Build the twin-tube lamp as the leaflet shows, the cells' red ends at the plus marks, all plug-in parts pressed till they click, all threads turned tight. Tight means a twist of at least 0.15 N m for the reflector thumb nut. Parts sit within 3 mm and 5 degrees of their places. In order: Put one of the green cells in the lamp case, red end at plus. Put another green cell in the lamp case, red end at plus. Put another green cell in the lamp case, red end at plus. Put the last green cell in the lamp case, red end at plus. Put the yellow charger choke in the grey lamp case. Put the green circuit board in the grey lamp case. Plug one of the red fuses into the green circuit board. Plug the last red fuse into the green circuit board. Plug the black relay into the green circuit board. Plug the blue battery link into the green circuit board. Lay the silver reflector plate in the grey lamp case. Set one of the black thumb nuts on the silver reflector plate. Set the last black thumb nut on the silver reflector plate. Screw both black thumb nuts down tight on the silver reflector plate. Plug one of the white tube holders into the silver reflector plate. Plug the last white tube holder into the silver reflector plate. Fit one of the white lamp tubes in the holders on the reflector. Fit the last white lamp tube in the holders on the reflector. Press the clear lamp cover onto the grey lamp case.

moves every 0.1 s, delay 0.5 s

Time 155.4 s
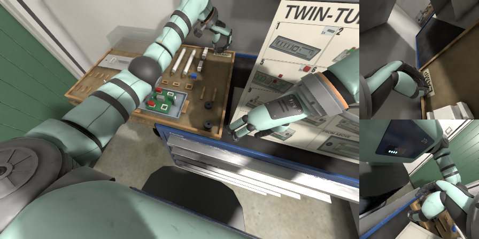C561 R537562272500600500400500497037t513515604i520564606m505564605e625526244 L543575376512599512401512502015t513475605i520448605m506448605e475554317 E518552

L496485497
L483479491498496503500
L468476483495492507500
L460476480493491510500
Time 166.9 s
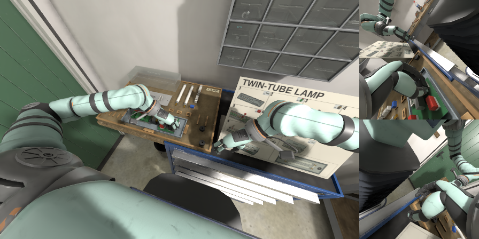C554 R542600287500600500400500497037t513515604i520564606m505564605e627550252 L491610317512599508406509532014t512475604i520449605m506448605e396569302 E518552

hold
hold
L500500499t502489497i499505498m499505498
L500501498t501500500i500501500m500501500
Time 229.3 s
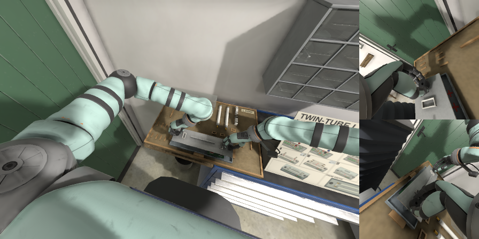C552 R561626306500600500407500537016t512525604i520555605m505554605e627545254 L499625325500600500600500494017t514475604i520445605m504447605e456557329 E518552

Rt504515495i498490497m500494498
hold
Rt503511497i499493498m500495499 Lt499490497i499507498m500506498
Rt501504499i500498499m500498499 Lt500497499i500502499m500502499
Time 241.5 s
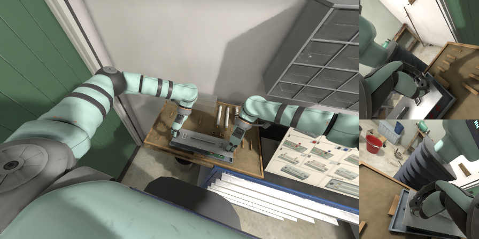C553 R561626305501600500423501436017t511524604i520554605m505553605e617554266 L499625324501600499560500580016t515476604i521448605m505446605e451555328 E518552

R499498498501527501500 L500498498501527500500
L500498498501508500500
R499498498500501501500 L500499498501501500500
Lt497485495
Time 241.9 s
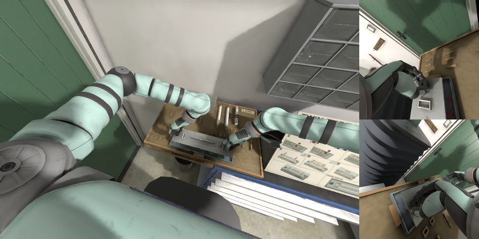C553 R561626305501600499400501508017t511525604i520554606m505554605e626548255 L499625324500600499599500514016t515476605i521447605m505446605e456555328 E518552

hold
Rt503511497i498494498m500495498 Lt498489497i498506498m500506498
Rt501503499i499498499m500499499 Lt500497499i500502499m500502499
Rt500499500i500501500m500501500 Lt500501500i500499500m500499500
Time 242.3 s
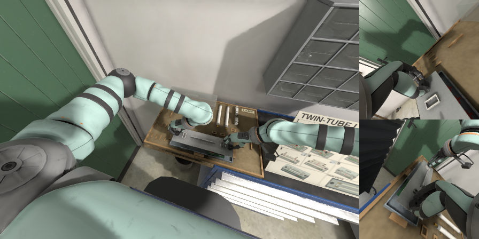C553 R561625305500600500409500540017t512524604i521554605m505553605e627543254 L499625324500600499598500479016t515475604i521447605m505445605e455556328 E518552

Rt500499500i501501500m500501500 Lt500501500i500499500m500499500
R499499498500495499500t500499500i501502500m500502500 L499498498501494500500t500502500i500499500m500498500
R500499499500477499500t500498500i500502500m500502500 L499499498501475500500t500502500i500498500m500498500
R499499499500460500500t501495500i500505500m500505500 L499499499500457499500t499506500i499494500m500495500
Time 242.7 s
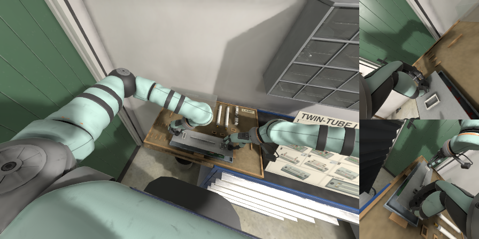C553 R561625305499600500409500540017t512524604i520554605m505554605e627543253 L499625324500600499598500479017t514475604i521446605m505445606e455556328 E518552

R498499499500452501500i499505500m500506500 L500498500500450499500i499494500
R498499500500449500500i499503500m501505500 L499499500500449500500t498504500i499496500
R498498500500449500500m501501500e474507533 L498499500500449500500
R498498500500449499500 L497499500500449500500i500501500
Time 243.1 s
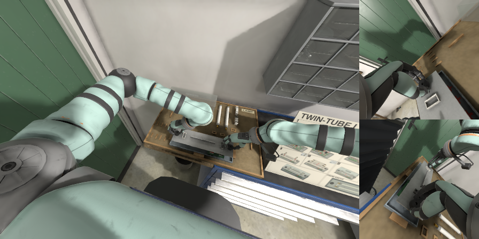C553 R561625305501600500406501533022t512522604i521556605m505556605e627546254 L499625324500600500599500488021t515477605i521444606m505443606e457555329 E518552

R498498499500448499500m500499500 L497498499500449499500
R498499499500448499500 L498499499500449499500
R499499499500449498500e469497526 L499499499500449500500
R500499499501449498500 L499499499500449500500
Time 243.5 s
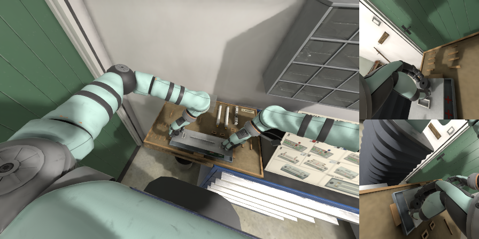C553 R561625305499600500408499461031t512518604i520561605m505562605e619553265 L499625324500600500580500560031t514482605i520438606m505438606e453553329 E518552

R500499499501448498500 L499499499500448499500
R500499499501449498500 L499499499500448499500
R501498499501449499500 L499498499500449499500
R501498499501448499500 L499498498501450499500
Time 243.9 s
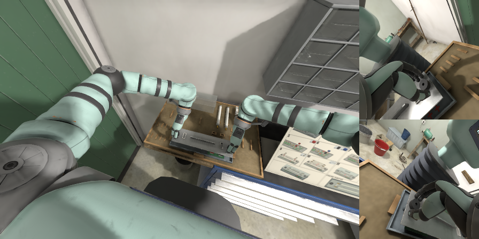C553 R561626305498600500463499407031t512517604i520561605m506561605e607554276 L499625324500600500515500599032t513483605i520439606m505438606e440555328 E518552

R501499499501448499500 L499499498501450500500e473483490
R501499499501454499500 L500499498500455499500
R501499499501473499500 L502497497500474498500
L502497497500492499500
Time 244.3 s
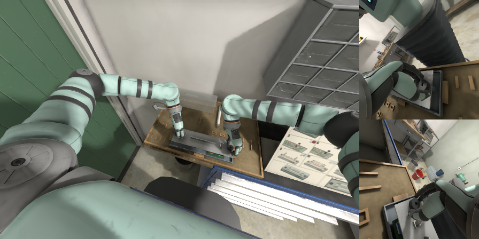C553 R561626305499600500540500408031t512517604i520561605m505561605e599554282 L500626324499600500440500580031t513483605i520439606m505438606e422555324 E518552

hold
R501499499 L500499499
hold
Ri500499500 Lt500499500i500502500m500502500
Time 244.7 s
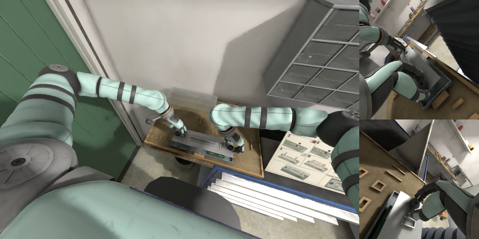C553 R561625305500600499590500457031t512517604i520561605m505561605e599556282 L499625325500600500403500523031t513483605i520439606m505438606e414548321 E518552

Rt500505500i500495500m500495500 Lt500495500i500507500m500506500
Ri500495500
Ri500494500m500495500 Lt500495500i499507500m500506500
R501499499500501500500t500504500i500494500m500495500 Lt500495500i499507500m500506500
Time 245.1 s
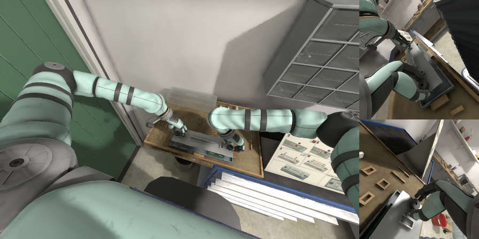C553 R561626305500600500591500459031t512517604i520561605m505561605e598556282 L499625324500600499402500521031t513483605i520439606m505438606e414548321 E518552

Rt500501500i500494500m500495500 L501499499501501500500t500496500i500507499m500502499
Rt500499500i500499500m500495500 Lt500497499i500503498m500503498
R500499499500501500500t501503499i500497499m500499499 L500499499500501500500t500491497i499505498m500505497
Rt501511497i499495498m500498498 Lt501484495i498507497m500508497
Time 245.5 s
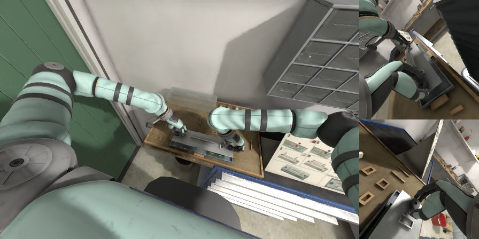C553 R561626305500600500591500459023t513521604i520557605m505557605e598556282 L499625324500600500402500521022t513479605i520445606m505443606e414548321 E518552

R499499499500514500500t502517495i499492497m499495497 L499499499500513500500t501483495i498508497
R500499499500535500500t502517495i499491497m499493497 L500499499500531500500i498509497m499508497
R500499499500547500500 L500498499500544500500m499509497
R501498499500550500500m500494498 L501498499500550500500
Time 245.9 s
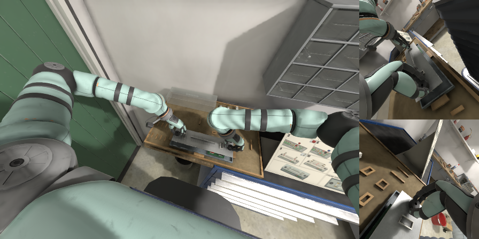C553 R561626305500600500591500458020t512521605i520554606m506553606e598556283 L499625325500600500402500522018t513478605i521448605m505446605e414548321 E518552

R501498499500551500500t503515496 L502498499500551500500
R501498499501551500500 L502498499500551501500e543504513
R501498498501551500500 L501498498501552501500
R502499498500551501500 L501498498501552501500
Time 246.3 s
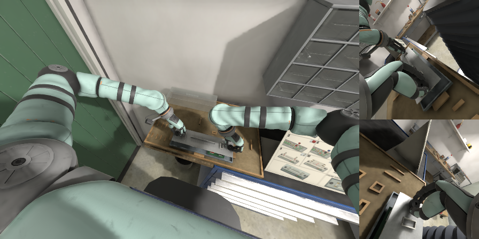C553 R561626305500600500571500429017t512523604i521553605m505553604e597553283 L499625324500600500414500551016t514476604i520448605m505446605e418553323 E518552

R501499498500551501500 L501498498501552501500
R501498498501551500500 L501498498501551501500t498484495m500507497e540496504
R501498498501551500500 L501498498501551501500
R501499498500551501500e528498470 L501498498501552501500
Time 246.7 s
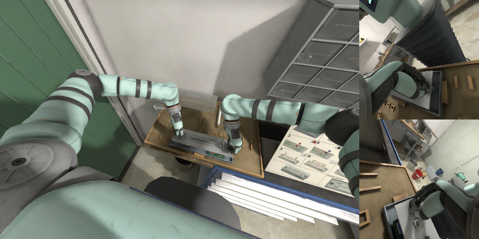C553 R561626305501600500500500400017t512524604i521553605m505553605e604553279 L499625324501600500475500597016t515476604i520449605m505447605e434556327 E518552

R501499497500551501500 L501498498501552501500
R501499497501551500500 L501498498501552500500t496484495
R500499498501551500500e520486472 L501498497501552500500
R501499498501550500500 L501499497501551500500
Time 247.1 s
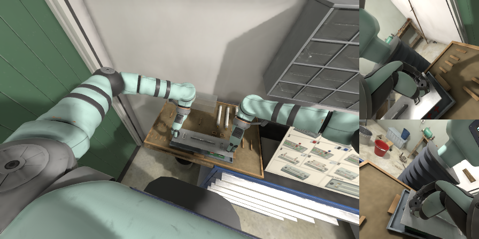C553 R561626305501600500430501429017t512524604i521553605m505553605e616554268 L499625324501600499551500586016t515476604i520448605m505447605e450555329 E518552

R500498497501536501500 L501498497501538500500
R499498497501516502500t503514496i497490497 L501498497501517500500
Re499496502
Rt504513496i498491497m500495498
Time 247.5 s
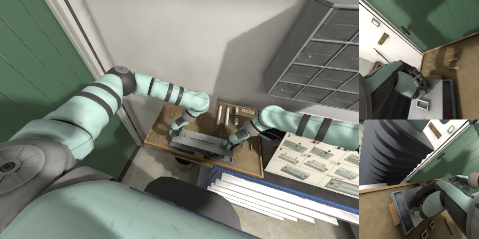C553 R561626305501600499400501499017t512524604i521553605m505553605e626550256 L499625324501600499597500523016t515476604i520448605m505447605e456555328 E518552

Rt504510498i499492498m500496499
Rt503512497 Lt496486495i499509497
Rt501506499i499496499m500498499 Lt498493498i499504499m500504499
Rt499500500i499500500m500500499 Lt501500500i499500500m500501500
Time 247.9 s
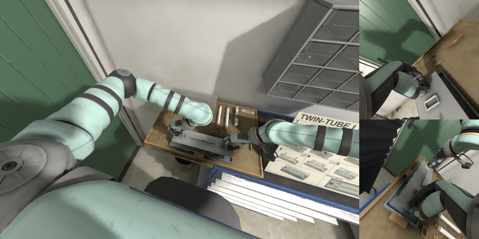C553 R561626305499600500409500541017t512524604i520553605m505553605e627544254 L499626325500600499598500479016t514476604i520448606m505446605e456557328 E518552

R500499497500499499500t500499500i500501500m500501500 Lt500501500i500499500m500499500
Rt500499500i500502500m500502500 L500499497501499500500t500502500i500499500m500499500
R500499498500487500500t500498500i500502500m500502500 L499499497501485500500t499502500i500499500m500498500
R500499499500468500500t500497500i500503500m500503500 L499499498501464500500t499503500i499497500m500497500
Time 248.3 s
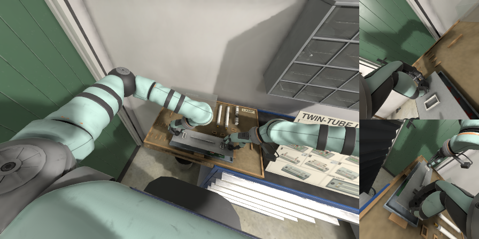C553 R561625305499600500409500541017t513523604i520553606m505553605e627543253 L499625324500600499598500479016t514475604i520448606m505446605e456556328 E518552

R499499499500455500500t500496500i500506499m500505500 L500498499500452500500t499506500i499493499m500495499
R499498500500450501500t501497500m500506500 L500498500500449499500t499506500
R498498500500449500500i500503500e477510530 L499499501500449499500t499503500i500496500
R497498500500449499500m500501500 L498499500500449500500t499500500i500499500
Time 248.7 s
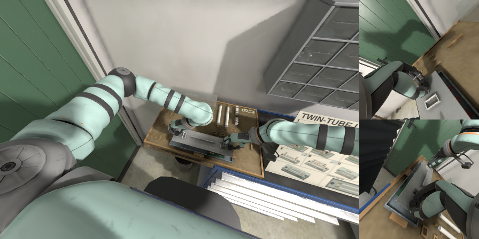C553 R561625305500600500407501537021t512522604i520556606m505555605e627544254 L499625324500600500599500483021t515478604i521445606m505444606e456555328 E518552

R497498500500448499500 L497499499500449500500i500501500
R498499499500449499500i500499500 L497499499500449499500
R499499499500449499500e468497529 L498498499500449499500
R500499499501448498500 L499499499500449500500
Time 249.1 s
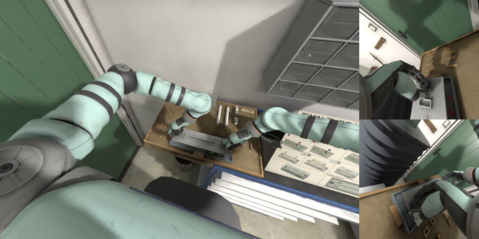C553 R561625305499600500404499470031t512518604i520561605m505561605e620553263 L499625324500600500586500552032t513483604i520439605m505439605e454553329 E518552

R500498499501448498500 L499499499500448500500
R500498499500449498500 L499499499500449500500
R501499499501449499500 L499499499501449500500
R501499499501448499500 L499498498501449499500
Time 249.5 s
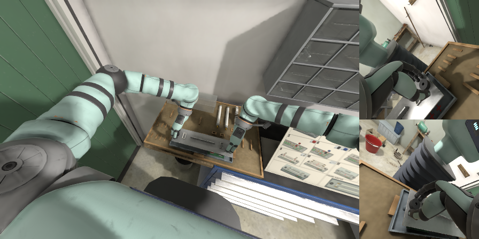C553 R561626305499600500454499411031t513518604i520561606m505561605e608554275 L499625324500600500524500597031t513483604i520439605m505439605e441554328 E518552

R501498498501448499500 L499498498501449499500e468486488
R501498499501449499500 L499499499501450499500
R501499499501463499500 L501498498500464499500
R501500499501484499500 L502497497500485498500
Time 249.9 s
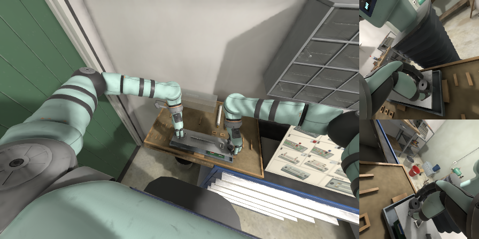C553 R561625305499600499531499405031t513518604i520561606m505561605e599553282 L499625324499600500448500586031t513482604i520439605m505439605e424554325 E518552

L502498498500497499500
hold
L500499498500500500500
hold
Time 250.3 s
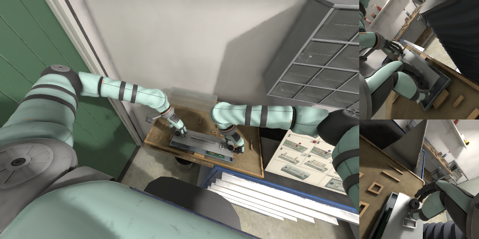C553 R561626305500600499588500453031t513518604i520561606m505561605e598555283 L499626325499600500404499528031t513482604i520439605m505439605e415548321 E518552

Rt500503500i500496500m500497500 Lt500497500i500503500m500503500
Rt500505500i500494500m500496500 Lt500495500i500505500m500505500
Ri500494500m500496500 Lt500495500i500505500
Rt500504500i500494500m500496500 L501499499500501500500t500495500i500505500m500505500
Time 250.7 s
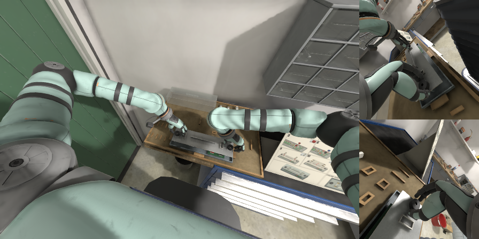C553 R561626306500600500591499459031t513518604i520561606m505561605e598555283 L499625325500600500402500521031t513482604i520439605m505439605e414547321 E518552

R500499499500501500500t500504500i500494500m500496500 Lt500496500i500505500m500505500
Rt500499500i500498499m500496500 Lt500501500i500505500m500505500
Rm500495500 L500498499501501500500i500506500m500499500
R501499498500501501500t500505499i499495499m500499500 Lt500494499i500502499m500502499
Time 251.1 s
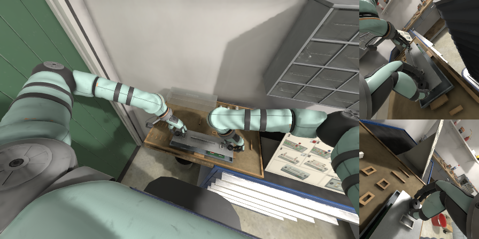C553 R561626305501600500591499459024t513521604i520557606m505558605e598555283 L499625324500600500402500520024t513479605i520442605m505442605e414547321 E518552

R500498499500506501500t501513497i499492499m500498499 L500499499500505500500t501486497i499503498m500504498
R500499499500524500500t501515496m500498498 L500499499500522501500t501485496i499504498m500506498
R500499499500542500500i499493498m500497498 L500499499500538501500t500487496m500505498
R501499499500550500500t502514496i498492497m500495498 L501499499499547500500t500487496i499506498m500506498
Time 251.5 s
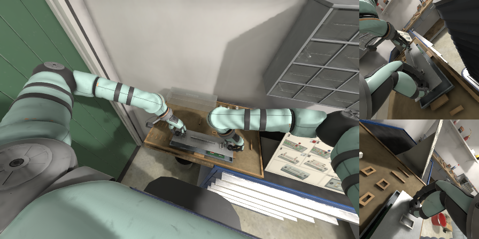C553 R561626306501600500591499458020t513521605i521554606m505554605e598555283 L499625324500600500402500522019t513478605i520447606m505446606e414547321 E518552

R501499498500551500500t503514496i498490497m500493498 L502499498499551500500t500486496i499508498m500507497
R501498498500550500500t504516496m500492497 L502498498500552500500t500485495m500508497e540507513
R501498498501550500500t504517495i498490497 L502498498501552500500
R501499498501550500500 L502498497501551500500t499484495
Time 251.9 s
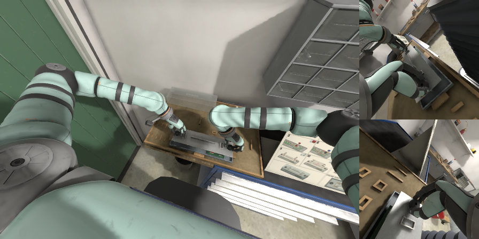C553 R562626306500600500577500436018t512523604i521553606m505554605e598553283 L499625325499600501410499544017t514475604i520447605m505446605e417551322 E518552

R501499498500551501500m499492497 L502498497500551501500
R501498498500551501500 L501499498500552501500e542495505
R500499498501550501500 L501498498501552501500
R500499498501550500500 L501498497502552501500
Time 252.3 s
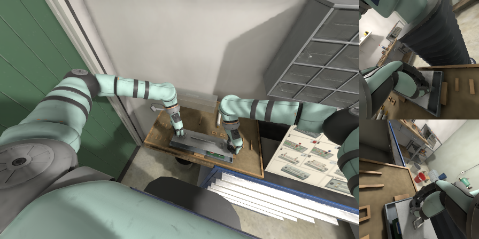C553 R561626305501600500510500401017t512524604i521552606m506554605e602553280 L499625324501600500466500594016t514476604i520448605m506446605e432555327 E518552

R500498498500550500500e526496471 L501499497501552501500
R500499499501550501500 L501499497501551501500
R500499498501550501500 L500498498501552500500
R500499498501550500500e514482480 L500498498501552500500
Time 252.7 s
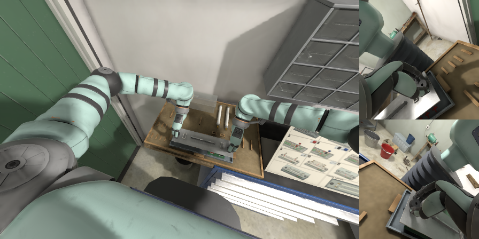C553 R561626305501600499436500423017t513524604i521552606m505554605e614554270 L499625324501600499543500590016t515476604i520448605m506447605e448554329 E518552

R500499498501545500500 L501499497501546500500t497484495m499506498
R500498498501526501500 L500499498501528500500
L500498498
hold
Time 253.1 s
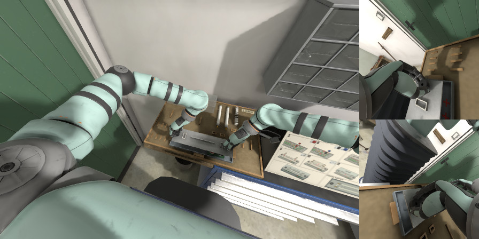C553 R561626305501600499401500490017t513524604i521552606m505554605e625551257 L499625324500600499594500533016t515476604i520447606m506447605e456554328 E518552

hold
Rt503512497i498492498m500495498 Lt498490497i499506498m500506498
Rt501503499i499498499m500498499 L500499497500499500500t499497499i500502499m500502499
R500499499t500499500i500501500m500501500 Lt500501500i500499500m500499500
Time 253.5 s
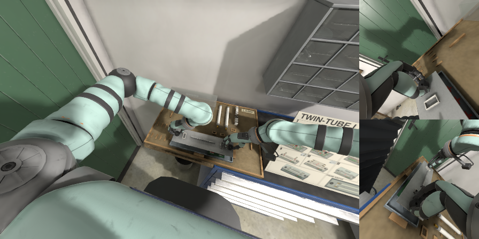C553 R561626306499600500409499541016t512524604i521552606m505554605e628544254 L499625325500600500598500479016t515475604i520447606m505446605e456556328 E518552

R500499499500496499500t500499500i500501500m500501500 L500498497501495500500t500501500i500499500m500499500
R500499499500479499500t500498500i500502500m500502500 L499499498501477500500t500502500i500498500m500498500
R500499499500462500500t500498500i500502500m500502500 L499499499500458499500t500502500i499498500m500498500
R499499499500453501500t500494500i500507499m500506500 L500499500500450499500t499506500i499493500m500494500
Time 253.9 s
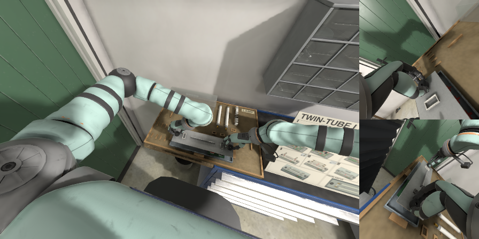C553 R561626305499600500409499540017t512524604i521553606m505554605e627544253 L499625324500600500598500479017t514475604i520447606m505445606e456556328 E518552

R498499500500449500500t500496500i499507499m500506500e480514528 L500499500500449500500m500496500e491500500
R498499500500448499500i499505499 L499498500500449500500t499504500i500497500
R498498499500448499500t501499500i499501500m500501500 L497498499500449500500t499501500
R498498498500449499500m500499500 L497499499500450500500
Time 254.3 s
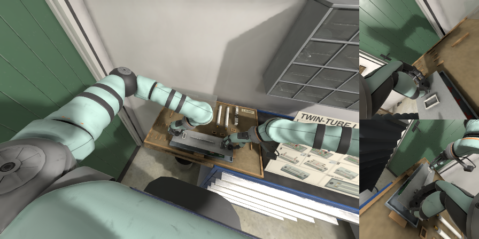C553 R562626306501600500402501519022t512522604i521556606m505557605e626549256 L499625324500600500600500504022t515478605i521444606m505443606e457554329 E518552

R498498499500449499500i500499500m500498500e468498531 L498499499500449500500
R499498499500448498500 L498499499500449499500
R499499499500448498500 L499499499500449499500
R500499499501448498500 L499498499500449500500
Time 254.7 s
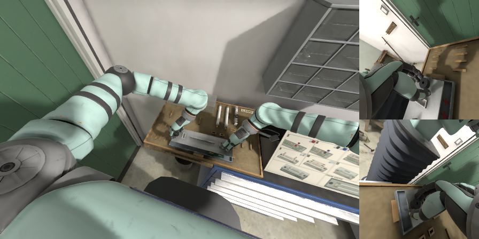C553 R561626306499600500416500445032t512518604i520562605m505563605e616555268 L499626324500600500568500573031t514482605i520438606m505439606e450554329 E518552

R501499499501449498500 L499499499500449500500e460496490
R501498499501449499500 L499499498501449499500
R501498498501448499500 L499499498501449499500
R501499498501448499500 L500499498501450499500
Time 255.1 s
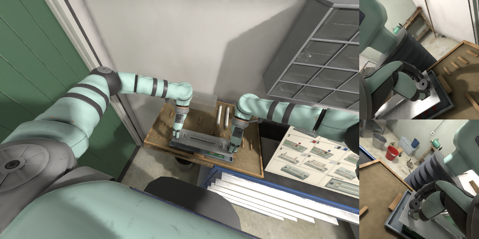C553 R561626305499600500480499402031t513518604i520561605m505561605e604554279 L499625324500600500496500600031t513482605i520439606m505439606e435555327 E518552

R501499499501452499500 L500498498501454499500e482479493
R500499499501471499500 L501497497500472499500
R501499499
hold
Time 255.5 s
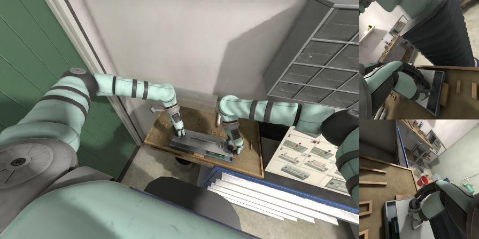C553 R561626305499600499555500417031t513518604i520561605m505561605e598554282 L499626324499600500427499568031t513482605i520439606m505439606e419553323 E518552

R501499500500500500500
hold
hold
Rt500502500i500497500m500497500 Lt500497500i500505500m500504500
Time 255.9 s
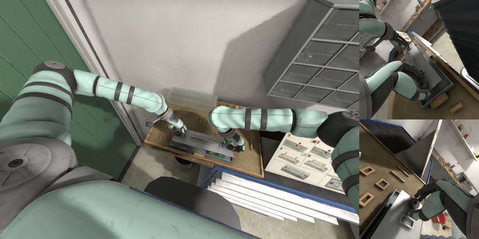C553 R561625306500600500591500459031t513518604i520561605m505561605e598556283 L499625325500600500402500520031t513482605i520439606m505439606e414547321 E518552

Rt500504500i500495500m500495500 Lt500495500i500507500m500506500
R501499499500501500500t500504500i500495500m500495500 L501499498500501500500t499495500i500507500m500506500
R501499499t500504500i500495500m500495500 Lt499495500i500508499m500506499
R500499499501501500500t500504500i500495500m500495500 Lt500498500i500508499m500506499
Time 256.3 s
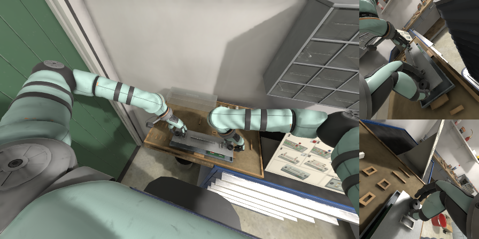C553 R561626306500600500591500460031t513518604i520561605m505561605e598556282 L499625324500600500402500521031t513482605i520439606m505439606e414547321 E518552

Rt500504500i500495500m500495500 L500498499500501500500t500499500i500503500m500501500
R500499498500501500500t499500500i500499500m500499499 Lt500493498i499503499m500503499
R500499499500504500500t500506498i499497499m500497498 L500499499501504500500t501486496i498506497m500505497
R500499499500522500500t501513496i499495498m500494497 L500499499501519500500t501482495i498508497m500508497
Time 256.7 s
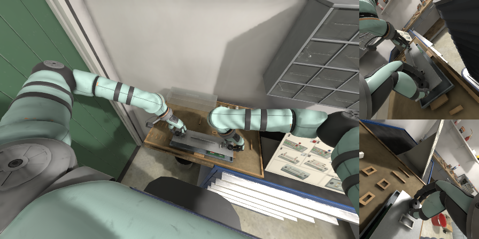C553 R562626306500600500591500459023t513521604i520557605m505556605e598556283 L499625324500600500402500521021t513478605i520446606m505445606e414547321 E518552

R500499498500541500500t502517495i499493498m500492497 L500499499500536500500t501484495m500507497
R500499499500549500500 L501499499499547500500t500484495i499509497m500508497
R501498499500551500500i498493498m499491497 L501498499500551500500
R501498499500551501500 L502498498500552500500e540507513
